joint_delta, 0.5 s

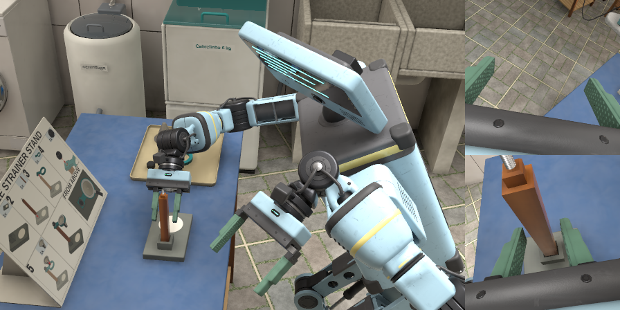R joints 95 20 -65 90 -88 56 -31, 534 86 116, 2 82 -57, 100 -2 0, 42. L joints 80 111 -3 138 81 -98 -108, 338 487 391, 62 54 -56, 65 -76 -1, 110. Torso joints 379. Base. Camera 340 1121 1091, 2 -80 -59, -100 -5 3

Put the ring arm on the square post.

R503551514536526519494513 L500500501500500500500500 B500500500
